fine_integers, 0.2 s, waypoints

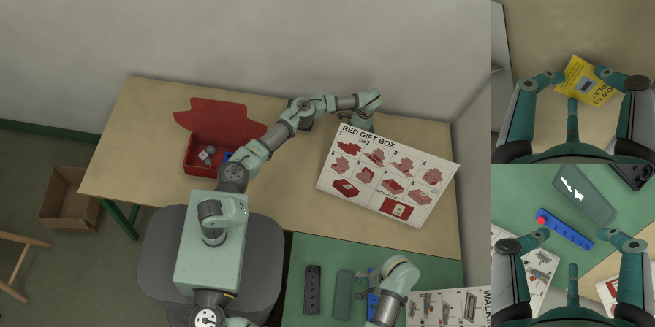R 527 -39 904, 0 0 -100, -4 100 0, 79, tips 0 -48 147, 41 24 147, -41 24 147. L 508 629 786, 0 0 -100, -49 87 0, 57, tips 0 45 146, 20 -12 145, -35 -22 146. Base. Camera 147 -317 2163, -5 48 -88, 99 12 0
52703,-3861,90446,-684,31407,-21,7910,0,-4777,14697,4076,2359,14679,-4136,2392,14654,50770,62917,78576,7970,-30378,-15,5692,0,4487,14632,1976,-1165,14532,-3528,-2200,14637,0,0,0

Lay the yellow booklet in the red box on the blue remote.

52690,-3879,90454,-684,31417,-22,7972,0,-4778,14701,4056,2391,14651,-4122,2416,14659,50708,62914,80347,7979,-30371,-3,4204,0,3777,14522,1324,-807,14222,-2600,-1511,14416,23,15,1
